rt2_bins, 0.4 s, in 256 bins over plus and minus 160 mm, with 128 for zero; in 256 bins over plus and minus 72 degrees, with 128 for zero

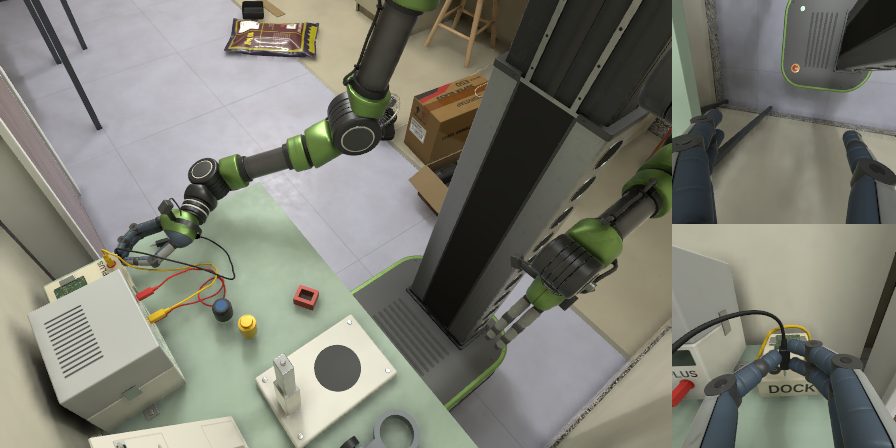R 651 -338 83, 99 -2 -11, -1 -100 7, 6, tips 0 -11 145, 12 12 147, -12 12 147. L 93 220 72, 20 0 -98, -98 0 -20, 126, tips 0 75 145, 12 -74 147, -12 -74 147. Base. Camera 624 283 873, -38 -46 -81, -81 59 4

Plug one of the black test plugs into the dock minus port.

0 141 135 125 128 128 128 255 128 128 128 128 128 128 128 128 128 128 128 128 128 128 128 0 128 128 128 128 128 128 128 128 128 128 128 128
